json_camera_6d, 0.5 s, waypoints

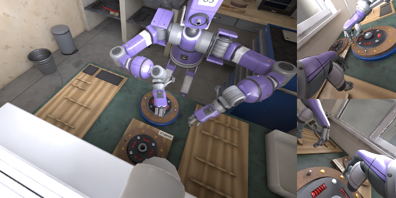R 65 86 765, -5 84 54, 7 55 -84, 0, tips 21 44 80, 18 48 125, 6 44 74, -10 40 66. L 246 117 754, -7 59 80, 93 -25 27, 43, tips 14 -18 124, 23 -75 126, 6 -76 126, -10 -40 66. Base. Camera 730, 7 -59 -80
{"right": {"position": [0.065, 0.086, 0.765], "rotation": [0.996, 0.001, 0.086, 0.072, 0.545, -0.835], "gripper": 0.000, "thumb": [0.021, 0.044, 0.080], "index": [0.018, 0.048, 0.125], "middle": [0.006, 0.044, 0.074], "ring": [-0.010, 0.040, 0.066]}, "left": {"position": [0.246, 0.117, 0.754], "rotation": [-0.360, -0.766, 0.532, 0.930, -0.252, 0.267], "gripper": 0.043, "thumb": [0.014, -0.018, 0.124], "index": [0.023, -0.075, 0.126], "middle": [0.006, -0.076, 0.126], "ring": [-0.010, -0.040, 0.066]}, "base": [0.000, 0.000, 0.000]}

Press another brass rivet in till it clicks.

{"right": {"position": [0.061, 0.103, 0.783], "rotation": [0.997, 0.048, 0.061, 0.026, 0.539, -0.842], "gripper": 0.000, "thumb": [0.021, 0.044, 0.080], "index": [0.018, 0.048, 0.125], "middle": [0.006, 0.043, 0.074], "ring": [-0.010, 0.040, 0.067]}, "left": {"position": [0.246, 0.116, 0.754], "rotation": [-0.361, -0.769, 0.528, 0.930, -0.252, 0.269], "gripper": 0.043, "thumb": [0.014, -0.018, 0.124], "index": [0.023, -0.076, 0.126], "middle": [0.006, -0.076, 0.126], "ring": [-0.010, -0.040, 0.066]}, "base": [0.000, 0.000, 0.000]}
